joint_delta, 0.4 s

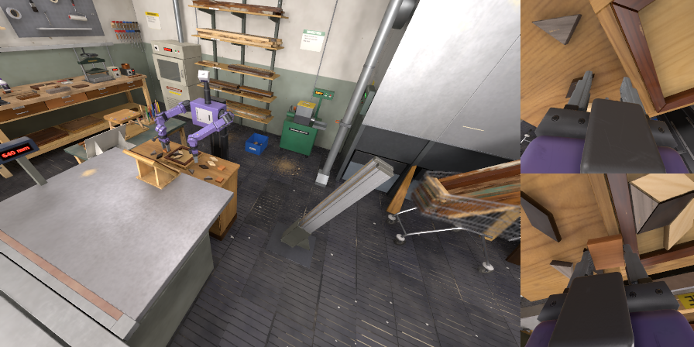R joints 71 34 110 88 32 122 16, 550 -150 79, -1 0 -100, 14 99 0, 53. L joints 117 30 45 92 -44 -71 24, 542 175 66, 1 -1 -100, -65 -76 0, 50. Torso joints 741. Base. Camera 1637 1173 1115, -73 -24 -64, -39 92 10

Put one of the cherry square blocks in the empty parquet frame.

R526364480379490483460490 L497622498529450464295500 B500500500
